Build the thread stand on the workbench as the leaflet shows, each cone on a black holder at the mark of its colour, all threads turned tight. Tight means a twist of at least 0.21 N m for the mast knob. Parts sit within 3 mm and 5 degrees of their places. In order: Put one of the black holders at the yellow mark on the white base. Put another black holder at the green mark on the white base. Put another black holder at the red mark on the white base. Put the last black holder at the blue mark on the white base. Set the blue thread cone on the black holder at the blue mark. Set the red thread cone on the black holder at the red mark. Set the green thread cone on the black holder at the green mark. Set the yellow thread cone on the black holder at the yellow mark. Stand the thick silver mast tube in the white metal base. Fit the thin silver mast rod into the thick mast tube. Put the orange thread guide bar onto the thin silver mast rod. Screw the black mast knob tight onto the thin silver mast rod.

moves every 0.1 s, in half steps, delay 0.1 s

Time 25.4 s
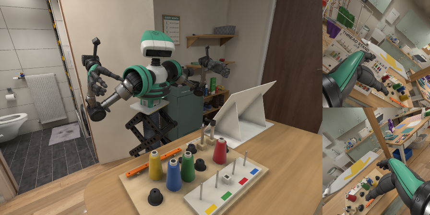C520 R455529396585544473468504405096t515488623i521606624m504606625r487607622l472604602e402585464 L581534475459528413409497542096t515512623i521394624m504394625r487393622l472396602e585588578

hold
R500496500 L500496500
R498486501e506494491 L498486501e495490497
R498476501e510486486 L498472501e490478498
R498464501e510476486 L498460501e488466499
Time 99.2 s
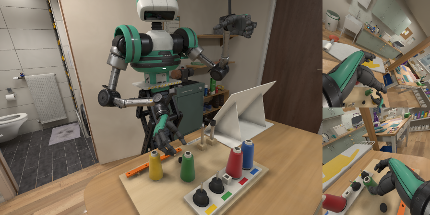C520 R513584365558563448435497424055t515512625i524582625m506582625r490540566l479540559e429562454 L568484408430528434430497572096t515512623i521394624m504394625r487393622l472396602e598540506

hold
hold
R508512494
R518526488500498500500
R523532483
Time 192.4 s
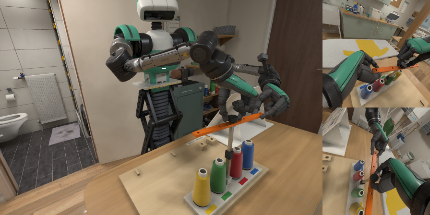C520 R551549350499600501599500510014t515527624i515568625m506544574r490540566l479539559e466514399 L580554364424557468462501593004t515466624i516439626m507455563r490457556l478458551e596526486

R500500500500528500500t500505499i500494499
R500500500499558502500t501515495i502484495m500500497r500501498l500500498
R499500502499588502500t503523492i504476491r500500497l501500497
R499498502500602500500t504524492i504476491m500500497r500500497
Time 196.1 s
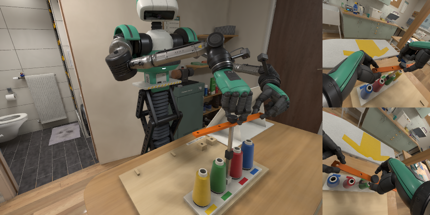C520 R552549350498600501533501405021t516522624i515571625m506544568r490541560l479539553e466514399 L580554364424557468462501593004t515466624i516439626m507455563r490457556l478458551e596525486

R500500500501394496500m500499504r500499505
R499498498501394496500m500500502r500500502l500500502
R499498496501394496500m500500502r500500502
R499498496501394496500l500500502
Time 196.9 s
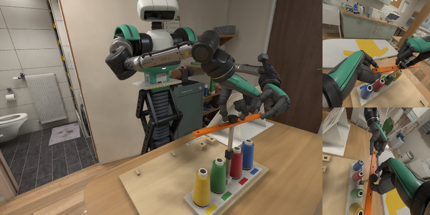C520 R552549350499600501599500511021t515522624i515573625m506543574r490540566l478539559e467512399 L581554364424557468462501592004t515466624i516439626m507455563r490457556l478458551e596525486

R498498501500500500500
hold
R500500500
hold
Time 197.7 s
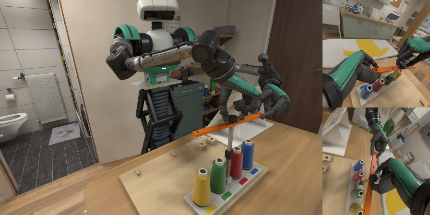C520 R552549350499600501599500511017t515524624i515570625m506543574r490540566l479539559e467512399 L580554364424557468462501593004t515466624i516439626m507455563r490457556l478458551e596525486

Rt500503500i500495500
Rt500503500i500495500
R500500500500504500500t500499500i500499500
R500500500500512500500t501512497i502488496m500500499r500500499l500500499
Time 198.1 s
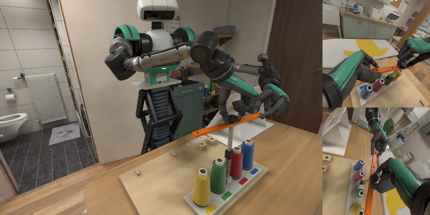C520 R551549350500600500600500509014t515526624i515566626m506543574r490540566l479539559e465513399 L580554364424557468462501593004t516466625i516439626m507455563r490457556l478458551e596525486

R500500500500528500500t502524492i504476491m500500497r500500497l500500497
R500500500499556502500t503533487i505469486
R499498502499584502500t504529489i505473488m500500497r500500497l501500497e450500495
R499498504500598500500t504524492i503478491m500500497r500500497
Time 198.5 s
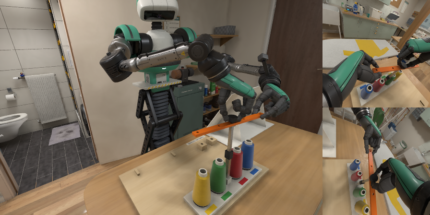C520 R551550350498600500598502480010t513528623i517563625m506543571r490540563l479539557e461514398 L580554364424557468462501593004t516466625i516439626m507455563r490457556l478458551e596525486

R501498502500604500500t507527490i504475490m500500497r500500497l501501498
R504498501500606500500t507531488i505473488m500500497r500500497l500500498
R506498500500606500500t507533487i506471487m500500497r500500497l500500498
R504498499499606502500m500500497l500500498
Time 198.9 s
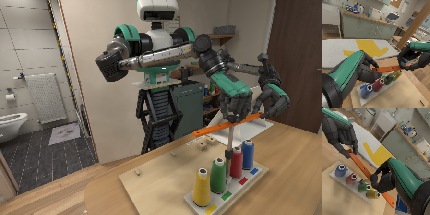C520 R551550350500600501549501413010t513528624i515563625m507543566r491540559l479540554e459514398 L581554364424557468462501592004t516466625i516439626m507455563r490457556l478458551e596525486

R504500499499606502500t507532487m500500497r499501498l500501498e582488510
R504500499499608502500m500501498
R504498499499606502500
R504500501501600504500m500501499r500501499l500501499
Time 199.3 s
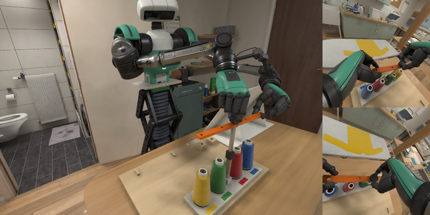C520 R552550349501600500475500403010t514529624i515563625m507544563r490541557l479541552e477512401 L581554364425557468462501592004t516466625i516439626m507455563r490457556l478458551e596525486

R504500501501594504500
R501500502501572502500
R501500504499536502500r500502499
hold
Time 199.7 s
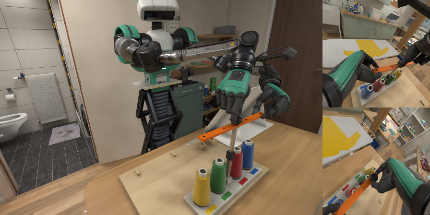C520 R552550349500600500432500427010t515529624i515564625m507545563r490542556l478542551e494508409 L581554364424557468462501592005t517467625i516439626m507455563r490457556l478458551e596525486

hold
Rt504523492i504477491
Rt501508498i501492498 Lt500483494
R501500502502498501500t500499500i500501500r500499500
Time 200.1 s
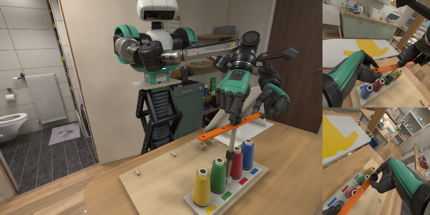C520 R552550349499600500431499427011t515529624i515565625m507545563r490543556l478542551e495508409 L580554364424557468462501592005t517467625i516439626m507455563r490457556l478458551e596525486

R501500502502496501500t500499500
R499500502500488500500t500498500i500500499
R499500502500472500500t500498500i500501500
R498500499502440499500t500494500i500504500m500500502r500500501l500499501e429518462
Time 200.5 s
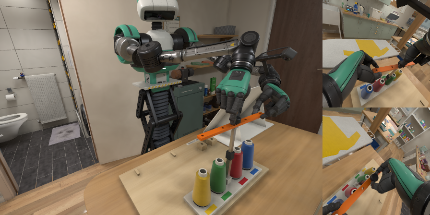C520 R552550350499600500439499421015t515527624i515568625m507545563r490542556l478542551e491509407 L581554364424557468462501592004t517466625i516439626m507455563r490457556l478458551e596526486

R498500499502412499500i501505500m500499506r500499502l501497503
R497500503501398498500r500499506l500498505
R497498503501394498500i500501500m500500506r500499504
R497498503501392498500t501499501m500500506l500500502e404508479
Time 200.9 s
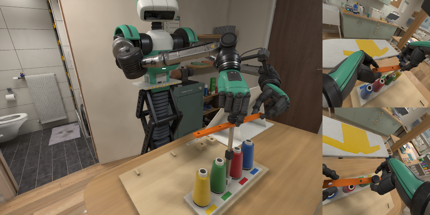C520 R552550349499600500494500400022t514522624i515573625m507544568r490541560l478539555e476513401 L580554364424557468462501593004t516466624i516439626m507455563r490457556l478458551e596526486

R499498502501392498500r500500502l501500502
R500496500501394498500
R500498500503394497500r500500502
R499498498503396497500r500500502l500500502
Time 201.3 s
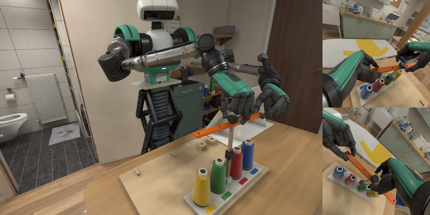C520 R552550350498600501573502432022t515521625i515572625m507543574r490541563l479539557e458514398 L580554364424557468462501593004t516466624i516439626m507455563r490457556l478458551e596525486

R499498496501398496500
R499498496501400496500r500500502l500500502
R501498496501402498500
R502498499501432498500
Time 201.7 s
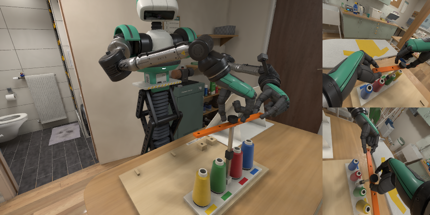C520 R552550349498600501599502490022t515521625i515572625m507543574r490541565l479539559e460514398 L580554364424557468462501592004t516466624i516439626m507455563r490457556l478458551e596526486

R502498501501470498500
hold
hold
hold
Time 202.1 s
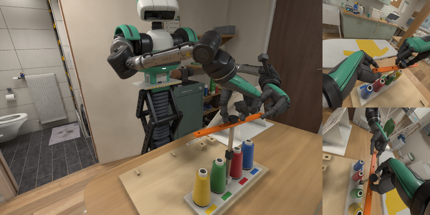C520 R552550349499600501599501512022t515521625i515572625m507543574r490541566l479539560e468512399 L580554364424557468462501593004t516466624i516439626m507455563r490457556l478458551e596525486

hold
hold
R501502498
hold
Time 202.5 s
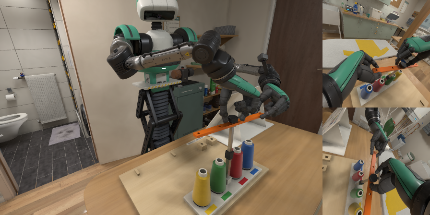C520 R552550349499600501599501512022t515521625i515572625m507543574r490541566l479539560e468512399 L580554364424557468462501593004t516466624i516439626m507455563r490457556l478458551e596526486

hold
hold
R497498505
R495496509
hold
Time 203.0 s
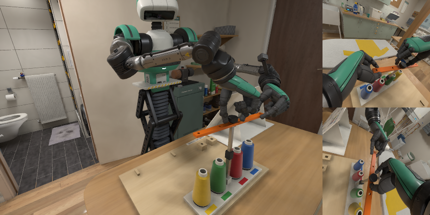C520 R552550349499600501599501512022t515521625i515572625m507543574r490541566l479539560e467512399 L580554364424557468462501593004t516466624i516439626m507455563r490457556l478458551e596526486

hold
hold
Rt500506500i500496500
hold
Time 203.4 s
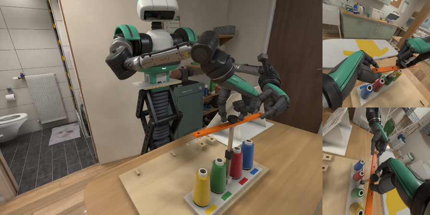C520 R551549350499600501599501512020t515522625i515571625m507543574r490541566l479539560e467512399 L580554364424557468462501593004t516466624i516439626m507455563r490457556l478458551e596526486

R498500499500502500500t500505500i500496500
Rt500505500i500495500
Rt500505500
R500498500500504500500t499500500i500499500
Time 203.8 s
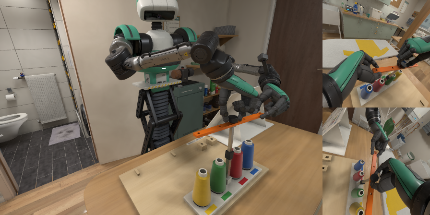C520 R551550350499600501599501511013t515528625i515567626m507543574r490541566l479539560e466512398 L580554364424557468462501593004t516466624i516439626m507455563r490457556l478458551e596526486

R500500500500512500500t501512496i502488496m500500499r500500499l500500499
R499500502500526500500t502524491i504476491m500500497r500500497l501500497
R499498502500556500500t504533486i506469486e454504494 Lt502482494
R499498502500584500500i505470487m500500497r500500497l501501497
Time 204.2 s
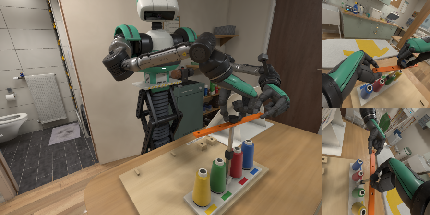C520 R551550350499600501599501489010t515530624i515565625m507544571r490541563l479539557e461514398 L580554364424557468462501593004t516466625i516439626m507455563r490457556l478458551e596526486

R501498502500598500500i506470487m500500497r500500497l501500497
R501498504500600500500m500500497l500500498
R503498503499602502500m500500497r499500497l500500498
R504498501499604502500
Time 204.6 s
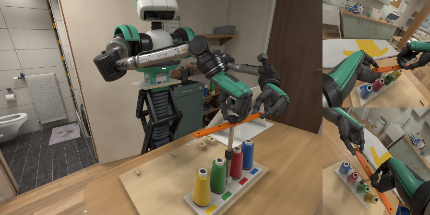C520 R551550350499600501567501426010t515530624i515565625m507544568r490541560l479539554e457514398 L580554364424557468462501593004t516466625i516439626m507455563r490457556l478458551e596525486

R504498499499606502500m500500497r500501497l500501498e561492504
R502498499499608502500
R502498499499608502500m500500497r500501498l500501498
R502498499499606504500
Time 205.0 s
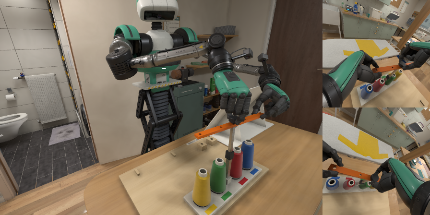C520 R551550349501600501496501400009t515530624i515565625m507544564r490542557l479540552e471513400 L580554364424557468462501592004t516466625i516439626m507455563r490457556l478458551e596526486

R502498499501602504500
R502498499501598502500m500501499r500501499l500501499
R499500502499574502500
R497498503499538504500
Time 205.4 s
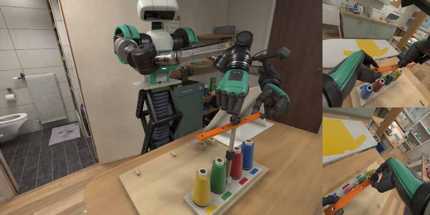C520 R552550349500600500435500424010t515530624i515565625m507545563r490542556l478542551e492509408 L581554364424557468462501592004t517466625i516439626m507455563r490457556l478458551e596526486

R497498503
hold
hold
hold
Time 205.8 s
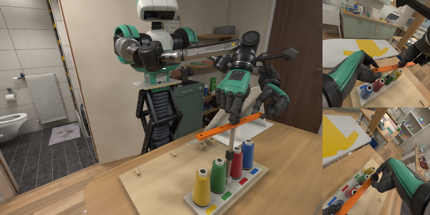C520 R552550349499600500432500427010t515530624i515565625m507545563r490542556l478542551e494508409 L580554364424557468462501592004t517466625i516439626m507455563r490457556l478458551e596526486

hold
R499498502
R499498502
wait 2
Rt503516495i503484495
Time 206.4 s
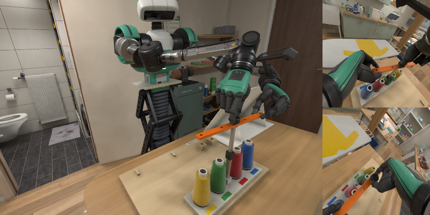C520 R552550350499600500432500427010t515530624i515565625m507545563r490542556l478542551e494508409 L580554364424557468462501592004t517466625i516439626m507455563r490457556l478458551e596526486

Rt501500500i500499500
R499498502500498500500t500499500i500501500
R499498502500496500500t500499500i500501500
R499498502500488500500t500499500i500501500e482500489
R499498502500472500500t500498500i500502500
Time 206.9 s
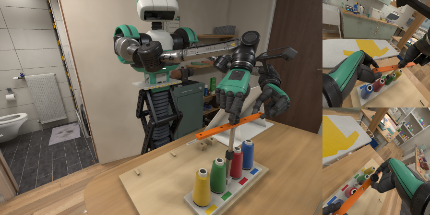C520 R552549350499600500434500425014t515528624i515568625m507545563r490542556l478542551e493508408 L580554364424557468462501592004t517466625i516439626m507455563r490457556l478458551e596526486

R498498499501440498500t500492500i500506500m500499504r500500503l500499503
R498500501502412499500t500494500m500498507r500499504
R497500503502398499500i500502500m499499509r500498507l501498506e392516461
R497498503501394498500l500499503
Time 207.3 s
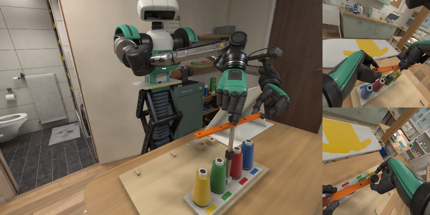C520 R552549350499600501476500403022t515521624i515574625m507543568r490542559l478541553e475512400 L580554364424557468462501593004t517466625i516439626m507455563r490457556l478458551e596526486

R498500501501394498500m500501504r500500504l500500503
R499498502501394498500r500500502l500500502
R501498502503394497500m500500502r500500502
R500498500503394497500l500500501
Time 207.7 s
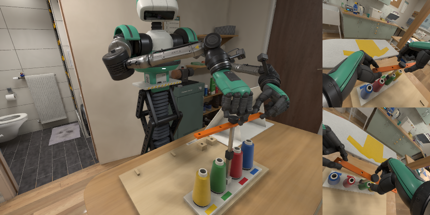C520 R551550350498600500542501409022t515521624i515573625m507544573r490541564l478540557e462513398 L580554364424557468462501593004t517466625i516439626m507455563r490457556l478458551e596526486

R499498498501396496500r500500501l501500501
R499498496499398496500
R499498496501400496500
R501498496501402498500l500499501
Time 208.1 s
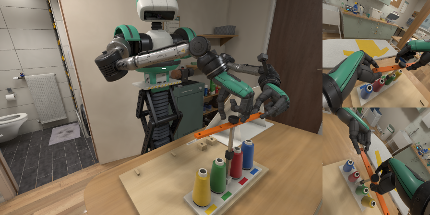C520 R551550350498600500596502472022t515521624i515573625m506543574r490541566l479540559e460514398 L580554364424557468462501593004t517466625i516439626m507455563r490457556l478458551e596526486

R502498499501432498500
R504498501501470498500
R499498502
hold
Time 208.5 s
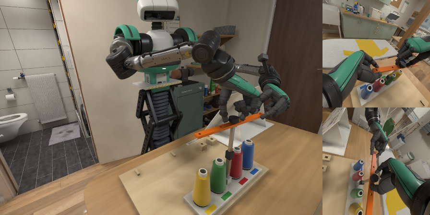C520 R552549350499600501599501512022t515521624i515573625m506543574r490540566l479539560e467512398 L581554364424557468462501593004t517466625i516439626m507455563r490457556l478458551e596526486

hold
hold
hold
R501500498 Lt500482494
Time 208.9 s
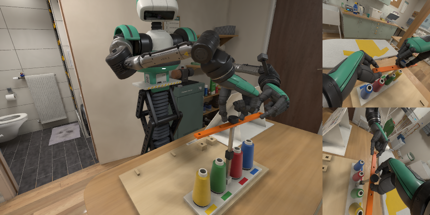C520 R552549350499600501599500511022t515521624i515573625m506543574r490540566l479539560e467512398 L580554364424557468462501593004t517466625i516439626m507455563r490457556l478458551e596526486

R501502498
hold
R500500500
hold
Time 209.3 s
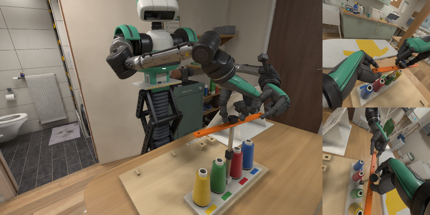C520 R552550350499600501599501511022t515521624i515573625m506543574r490540566l479539560e467512398 L580554364424557468462501593004t516466624i516439626m507455563r490457556l478458551e596526486

hold
R499498502t500504500i500496500
R497498503t500505500
R497500503500502500500i500496500
Rt500504500i500496500
R500498500500502500500t500504500i500496500
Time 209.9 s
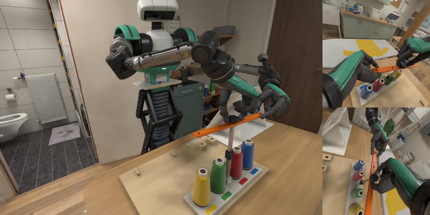C520 R552550350499600501599501511016t515525624i515569625m506543574r490540566l479539560e466512398 L580554364424557468462501593004t516466624i516439626m507455563r490457556l478458551e596526486

R500498500500504500500t500504500i500496500
R500498500500512500500t501500500i500499500e486496496
R500500500500526500500t502512497i502488497m500500499r500500499l500501499
R499498502500556500500t503524491i504476491m500500497r500500497l501500497
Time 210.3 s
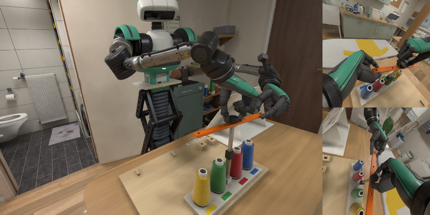C520 R552550350499600501600501507013t515527625i515567626m506543574r490540566l479539560e465512398 L580554364424557468462501592004t516466624i516439626m507455563r490457556l478458551e596526486

R499500502499584502500t504533486i505469486l501500497
R499498504500598500500t504532487m500500497r500500497l501500497
R501498504500600500500t505532487m500500497r500500497l501500497 Lt503483494
R503498503500602500500t507532487m500500497
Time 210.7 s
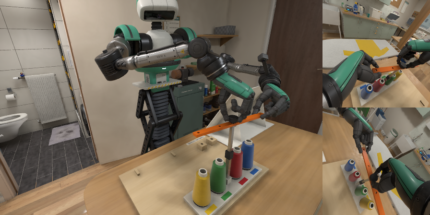C520 R551550350499600501589502454009t513529624i517564625m506543571r491540563l479539556e456513398 L580554364424557468462501592004t515466624i516439626m507455563r490457556l478458551e596526486

R506498502499604502500m500500497r499500497l500500498
R506498502499606502500e561492504
R504498499499606502500t509532487m500500497r500501497l500501498
R504498499499606504500
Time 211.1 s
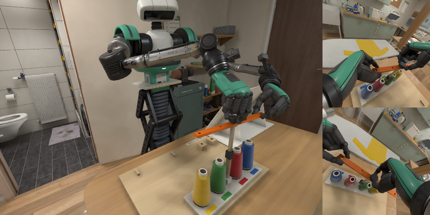C520 R551550349500600501525501403009t511529624i517564625m506543567r490540559l479539553e466512398 L581554364424557468462501592004t516466624i516439626m507455563r490457556l478458551e596526486

R504498501499606504500t510532487m500500497r500501498
R504498501499604504500m500501498r499501499l500501499
R504498499499598502500
R501498502499574502500
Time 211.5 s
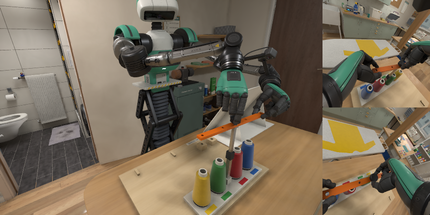C520 R552550349500600501452501413009t514530624i517564625m506544564r490541557l479541552e488509405 L581554364425557468462501592004t517466625i516439626m507455563r490457556l478458551e596526486

R501500504501536502500m500501499r500501499l500501499
R499498504501510502500
hold
hold
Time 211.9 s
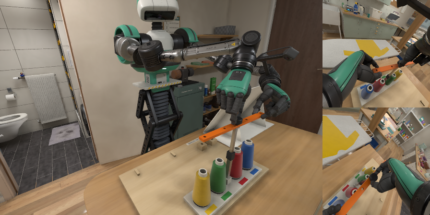C520 R552550349500600501432500427010t516530624i517564625m506545563r490542556l478542551e494507409 L581554364424557468462501592004t517466625i516439626m507455563r490457556l478458551e596526486

hold
hold
Rt502517495i501484495
Rt499500500i500499500
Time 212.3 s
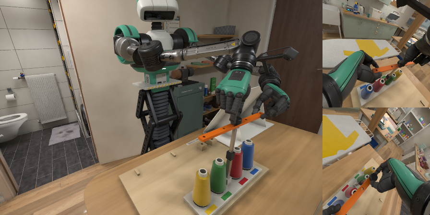C520 R552550349499600501432500427010t516530624i517564625m506545563r490542556l478542551e494507409 L581554364424557468462501592004t517466625i516439626m507455563r490457556l478458551e596526486

R499500502500498500500t500499500i501501500
R500500500500496500500t500498500i501501500 Lt500482493
R500500500500488500500t501498500i501500500e482498489
R499500502500472500500t501497500i500501500
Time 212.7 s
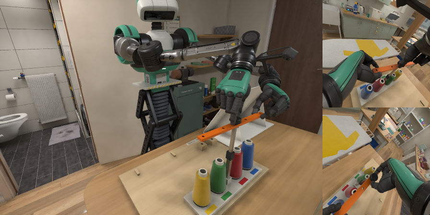C520 R552550349499600501433500425014t515528624i516568625m506545563r490542556l478542551e493507408 L580554364424557468462501592004t517466624i516439626m507455563r490457556l478458551e596526486

R499500502500440500500t500493500i500505500m500499504r500500503l500499503
R498500501502412499500i499506499m500499506r500499504
R496498501502398499500t499496500m500500506r500497504l501498506
R495498503501394498500i499500500m500500506r500499505e394510470
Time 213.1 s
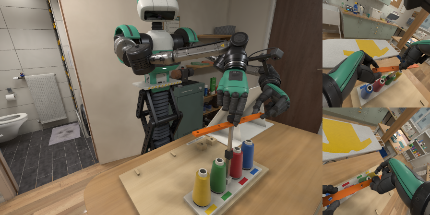C520 R552550349499600501476500403022t516521624i516574625m506544567r490541559l478541554e475512400 L580554364424557468462501593004t516466624i516439626m507455563r490457556l478458551e596526486

R497498503501394498500m500500505l500500503
R499498502501394498500m500499504r500501503l500500502
R500498500501394498500r500500502l500500502
R499498498501394496500r500500502
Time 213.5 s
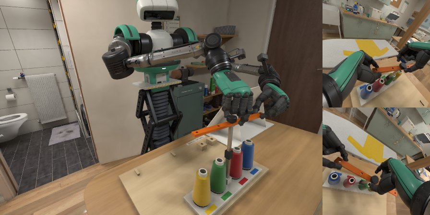C520 R552550350498600500551501414023t515520624i515573625m506543573r490541564l478540558e459513398 L580554364424557468462501593004t516466624i516439626m507455563r490457556l478458551e596526486

R499498496501396496500
R499498496501398496500r500500501
R499498496502400499500
R501498496501402498500
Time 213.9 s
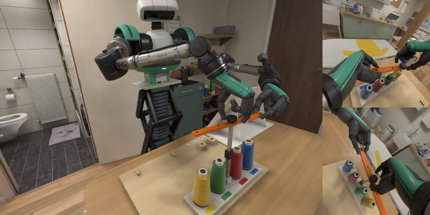C520 R552550350498600500596502472023t515520624i515573625m506543574r490541565l478540559e460513398 L580554364424557468462501593004t516466624i516439626m507455563r490457556l478458551e596526486

R502498501501432496500
R502498501501470498500
hold
hold
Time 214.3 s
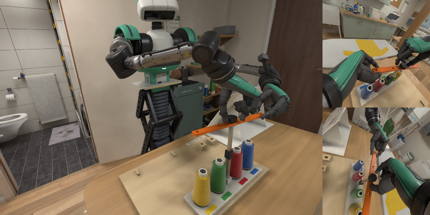C520 R552549349499600500599501512023t515520624i515573625m506543574r490541566l478540559e467511398 L581554364424557468462501593004t516466624i516439626m507455563r490457556l478458551e596526486

Lt502483494
hold
hold
R496502507
